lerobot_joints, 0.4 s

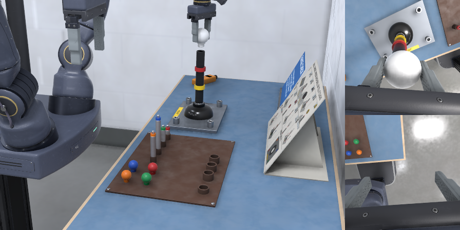R joints -6 2 -11 70 -20 106 -11, 366 -375 1229, 0 0 -100, 0 -100 0, 110. L joints 18 18 -2 71 -18 84 -48, 454 442 1085, 0 0 -100, -48 -88 0, 56. Torso joints 500. Base. Camera 774 -1291 1482, -22 90 -37, 97 24 1
{"right_j1.pos": -5.7, "right_j2.pos": 1.6, "right_j3.pos": -11.0, "right_j4.pos": 70.1, "right_j5.pos": -20.4, "right_j6.pos": 105.5, "right_j7.pos": -11.3, "right_grip.pos": 100, "left_j1.pos": 17.8, "left_j2.pos": 17.9, "left_j3.pos": -2.3, "left_j4.pos": 71.4, "left_j5.pos": -18.0, "left_j6.pos": 83.8, "left_j7.pos": -47.9, "left_grip.pos": 51, "t1.pos": 500.3, "forward.pos": 0.0, "left.pos": 0.0, "turn_left.pos": 0.0}

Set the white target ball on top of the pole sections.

{"right_j1.pos": -5.8, "right_j2.pos": 1.6, "right_j3.pos": -11.0, "right_j4.pos": 70.1, "right_j5.pos": -20.4, "right_j6.pos": 105.5, "right_j7.pos": -11.3, "right_grip.pos": 100, "left_j1.pos": 19.1, "left_j2.pos": 18.2, "left_j3.pos": -2.8, "left_j4.pos": 71.5, "left_j5.pos": -17.8, "left_j6.pos": 82.8, "left_j7.pos": -49.5, "left_grip.pos": 42, "t1.pos": 500.4, "forward.pos": -0.1, "left.pos": -0.1, "turn_left.pos": 0.0}
